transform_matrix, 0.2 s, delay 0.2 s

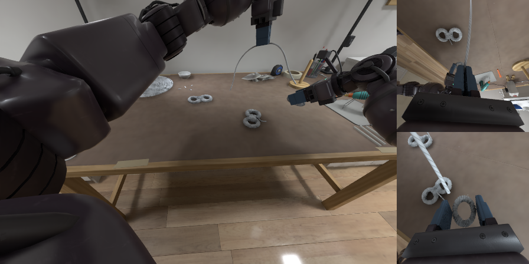R 936 79 868, 14 73 -67, 98 -20 -1, 50. L 915 250 1025, 2 -25 -97, 100 10 0, 3. Camera 361 55 1099, 56 49 -67, 66 -75 0
right matrix: 0.142 0.980 0.139 0.936 0.656 -0.198 0.728 0.079 0.742 -0.012 -0.671 0.868; gripper: 0.050
left matrix: -0.095 0.995 0.021 0.915 0.964 0.097 -0.247 0.250 -0.248 -0.004 -0.969 1.025; gripper: 0.003

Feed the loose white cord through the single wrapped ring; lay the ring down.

right matrix: 0.126 0.984 0.123 0.935 0.655 -0.176 0.735 0.077 0.745 -0.012 -0.667 0.869; gripper: 0.047
left matrix: -0.082 0.996 0.023 0.920 0.965 0.085 -0.250 0.246 -0.251 0.002 -0.968 1.025; gripper: 0.000
